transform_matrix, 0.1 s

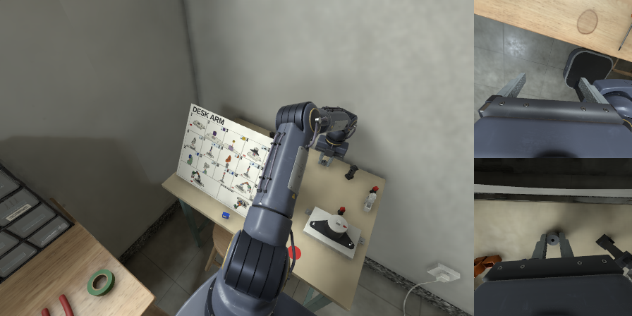R 45 -782 16, 0 0 -100, -99 -11 0, 24. L 190 469 235, 0 0 -100, 17 -99 0, 110. Base. Camera 14 -67 714, 38 -56 -74, -83 -56 0
right matrix: 0.106 -0.994 0.002 0.045 -0.994 -0.106 0.002 -0.782 -0.002 -0.003 -1.000 0.016; gripper: 0.024
left matrix: 0.986 0.167 0.000 0.190 0.167 -0.986 -0.002 0.469 0.000 0.002 -1.000 0.235; gripper: 0.110
base: 0.000 0.000 0.000

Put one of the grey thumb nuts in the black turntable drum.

right matrix: 0.166 -0.986 0.002 0.041 -0.986 -0.166 0.004 -0.763 -0.003 -0.003 -1.000 0.046; gripper: 0.000
left matrix: 0.986 0.167 0.001 0.190 0.167 -0.986 -0.003 0.469 0.000 0.003 -1.000 0.235
